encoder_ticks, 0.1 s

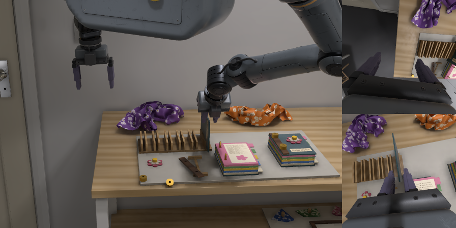R joints 47 21 -96 92 -14 -48 -98, 450 56 133, 51 34 -79, 56 -83 0, 26. L joints 24 80 -50 121 -68 -22 -31, 318 397 227, 7 -2 -100, 46 -89 5, 94. Torso joints 774. Base. Camera -886 -515 731, 82 43 -38, 47 -88 1
2578,2288,960,3091,1885,1498,929,26,2318,2963,1479,3422,1280,1801,1699,94,774,0,0,2048

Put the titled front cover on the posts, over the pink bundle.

2574,2280,944,3068,1910,1513,919,26,2318,2963,1480,3422,1280,1801,1699,94,774,0,0,2048
